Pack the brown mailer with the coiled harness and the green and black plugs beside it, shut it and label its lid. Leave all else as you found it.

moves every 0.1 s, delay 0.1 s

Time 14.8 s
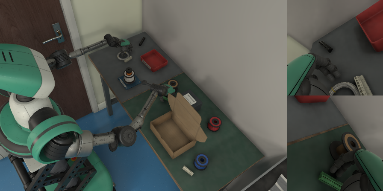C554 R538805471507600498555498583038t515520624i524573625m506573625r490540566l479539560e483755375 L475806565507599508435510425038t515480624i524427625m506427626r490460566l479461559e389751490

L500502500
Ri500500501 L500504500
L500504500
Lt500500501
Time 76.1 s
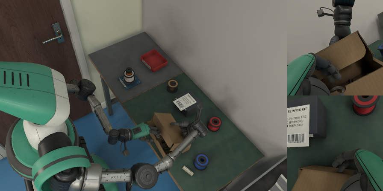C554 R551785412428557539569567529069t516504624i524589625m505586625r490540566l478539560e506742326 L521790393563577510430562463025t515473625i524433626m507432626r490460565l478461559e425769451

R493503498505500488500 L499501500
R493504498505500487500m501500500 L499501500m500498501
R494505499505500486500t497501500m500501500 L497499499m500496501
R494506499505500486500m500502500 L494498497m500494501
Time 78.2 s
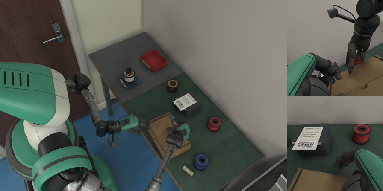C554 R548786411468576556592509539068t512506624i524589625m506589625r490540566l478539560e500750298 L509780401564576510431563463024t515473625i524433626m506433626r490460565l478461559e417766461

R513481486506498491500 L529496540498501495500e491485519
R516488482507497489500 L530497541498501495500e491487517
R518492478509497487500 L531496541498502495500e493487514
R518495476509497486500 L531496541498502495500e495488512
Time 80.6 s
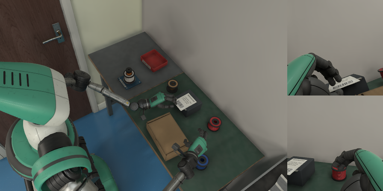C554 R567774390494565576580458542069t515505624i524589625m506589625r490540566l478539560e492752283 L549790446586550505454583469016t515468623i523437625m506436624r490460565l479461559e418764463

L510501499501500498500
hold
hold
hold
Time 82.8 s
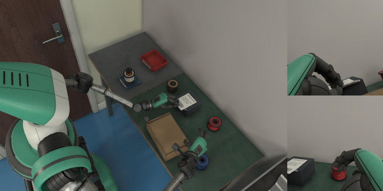C554 R567774390494565576580458542069t515505624i524589625m506589625r490540566l478539560e492752283 L553790445588548506456585470000t515460623i523449625m506445625r490460562l479460556e422764459

Lr500500497l500500498
Ll500500498
hold
Lt502490497r500499498l500499498
hold
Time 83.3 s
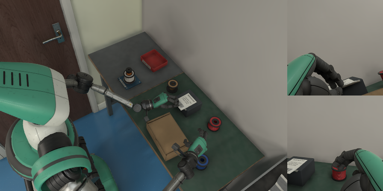C554 R567774390494565576580458542069t515505624i524589625m506589625r490540566l478539560e492752283 L553790445588548506456585470000t515461624i524450625m506445625r490459558l479460552e422764459

hold
Lt501495498i499502499m500504498
Lt500501500i500501500m500501500r500501501l500501501
Li500499500m500499500
Lt500501500i500498500m500498500
Lt500502500i500497500m500497500
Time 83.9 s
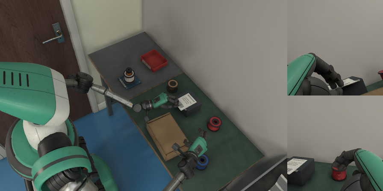C554 R567774390494565576580458542069t515505624i524589625m506589625r490540566l478539560e492752283 L553790445588548506456585470000t515462624i524449625m506445625r491460558l478460553e422764459

Lt500503500i500496500m500496500
Lt500506500i500492500m500496500r500500502l501500502
Lt500507500i500492500m500497500r500501503l500500503
Lt501507501i500494501r500499505
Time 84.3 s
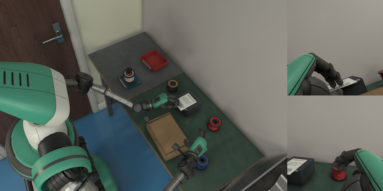C554 R567774390494565576580458542069t515505624i524589625m506589625r490540566l478539560e492752283 L553790446588548506456584470007t515465624i524445624m506441625r491460559l478460553e422764459

Lt501506501r500500504
Lt501506501m500499501r500499503l500500502
Lt500502500m500499500r500500502
Lt500497500r500500502
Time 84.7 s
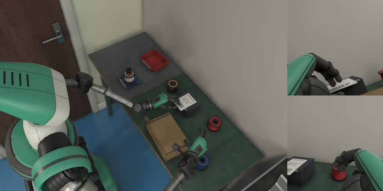C554 R567774390494565576580458542069t515505624i524589625m506589625r490540566l478539560e492752283 L553790445588548505456584470017t515471624i524439625m506439625r491460564l478460556e422764459

Ll501501503
hold
hold
L502499501
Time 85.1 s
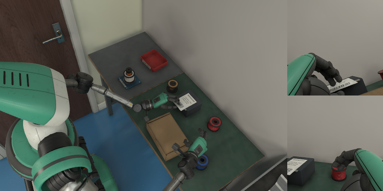C554 R567774390494565576580458542069t515505624i524589625m506589625r490540566l478539560e492752283 L553790445588548505456584470015t515469624i524439625m506438625r491460566l479461559e422764459

L506500501
L507500500
hold
hold
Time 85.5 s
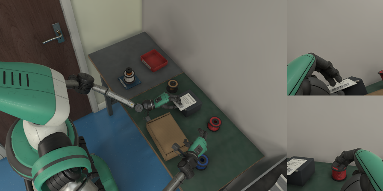C554 R567774390494565576580458542069t515505624i524589625m506589625r490540566l478539560e492752283 L555790446588548505456584470015t515468624i524439625m506438625r491460566l479461560e424764458

hold
Lt500495500i500505500m500504500
hold
Lt500495500i500506500m500504500
Lt500495500i500506500m500504500
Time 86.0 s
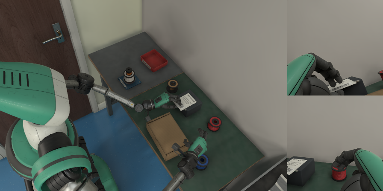C554 R567774390494565576580458542069t515505624i524589625m506589625r490540566l478539560e492752283 L555790446588548505456584470009t515465625i524442626m506441625r491460566l479461560e424764458

Lt499495500i500506500m500504500
Lt499495500m500504500
Lt500498499i500502499m500501499
Lt501494497i499504498m500503498r499500499l500499499
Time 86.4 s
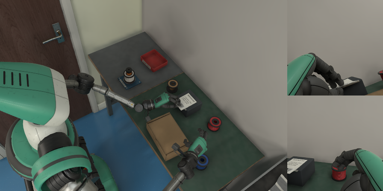C554 R567774390494565576580458542069t515505624i524589625m506589625r490540566l478539560e492752283 L555790446588548505456585470001t515462625i524447626m506444626r491460566l479461560e424764458

Lt501489495i498506497m500505497r500500497l500500497
Lt501487495i498507497m500506497l501500497
Lt501488496r500500497l501500497
Lr500500497l501499497
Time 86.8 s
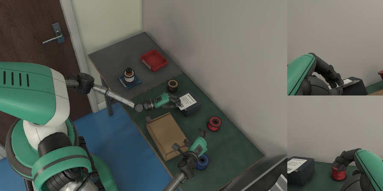C554 R567774390494565576580458542069t515505624i524589625m506589625r490540566l478539560e492752283 L555790446588548506456585470000t515460624i524448625m506444625r490460563l479461557e424764458

hold
Lr500500497l500500498
Lm499506497r500500497l500500498
L499496500l500500498
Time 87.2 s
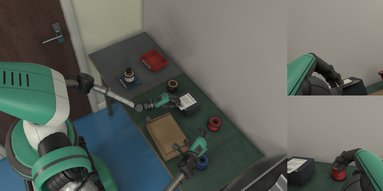C554 R567774390494565576580458542069t515505624i524589625m506589625r490540566l478539560e492752283 L555790446588548506456585470000t515459624i524448625m507444625r491460560l479460554e424764458

L498489499
L496482498r499499498l500499498
L494477497
L494473497t501495498i498505498m500502499e495492512
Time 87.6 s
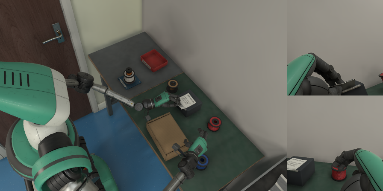C554 R567774390494565576580458542069t515505624i524589625m506589625r490540566l478539560e492752283 L554786445588548506456584470000t515458623i524448625m506446624r490460558l479460552e423763460

L494468496r500498499l500499499e495490514
L493465494e495490514
L492464492e495491512
L488470485500501497500e494496507
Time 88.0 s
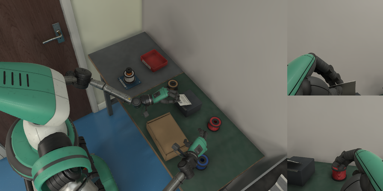C554 R567774390494565576580458542069t515505624i524589625m506589625r490540566l478539560e492752283 L551774443588548505456584470000t515459623i523448625m506445624r490458556l478459551e420760465

L483480473499502493500e494504500
L479491462498503491500e494512494
R500500500 L477498456497503490500t501492498i499506498m500503499r500499500e495517489
L477502453498504490500t502491497m500504499e496517486
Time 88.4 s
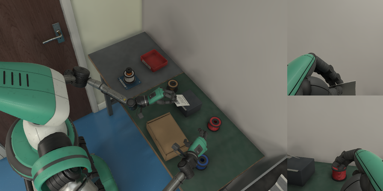C554 R567774390494565576580458542069t515505624i524589625m506589625r490540566l478539560e492752283 L545764433591541503461587470000t515459623i523448625m506445624r490458556l478458551e418761466

L477505452501504493500t502490497e498515485
L480506454503503497500i499507498m500505498e500512486
L482508458506502501500t501494498i499505498m500503498e502510488
L486507465507502503500
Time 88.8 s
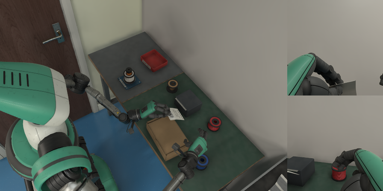C554 R567774390494565576580458542069t515505624i524589625m506589625r490540566l478539560e492752283 L536766413595532499469591472000t515458624i524448626m506446625r490457556l478458551e417767460

L490506474506502503500
L494504483504501502500
hold
hold
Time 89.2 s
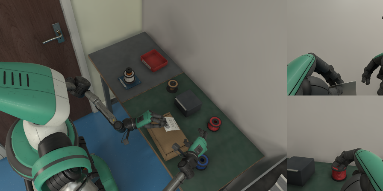C554 R567774390494565576580458542069t515505624i524589625m506589625r490540566l478539560e492752283 L532769401593536500465592481000t516459624i524448625m507446624r490457556l478458551e418770456

hold
hold
L500507499497500499500
L499515499493500497500
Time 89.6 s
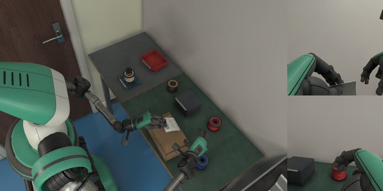C554 R567774390494565576580458542069t515505624i524589625m506589625r490540566l478539560e492752283 L531769400593536500465592481000t516459624i524448625m507446624r490457556l478458551e418770456

L498520498491501496500
R499500501 L497521498492501496500
R496501507 L496522497494500497500
R493502514501500500500 L494521497e499505493
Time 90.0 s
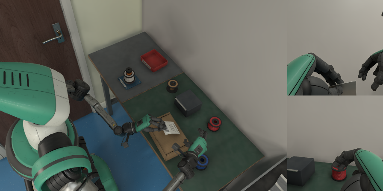C554 R567774391494565576580458542069t515505624i524589625m506589625r490540566l478539560e492752283 L531777400595531495469591472000t516459624i524448625m507446624r490457556l478458551e416773453

R491503520 L494519497498500500500e499503496
R489504522 L494515498499500500500
R489504523e507495507 L496509498
R489504522e508495508
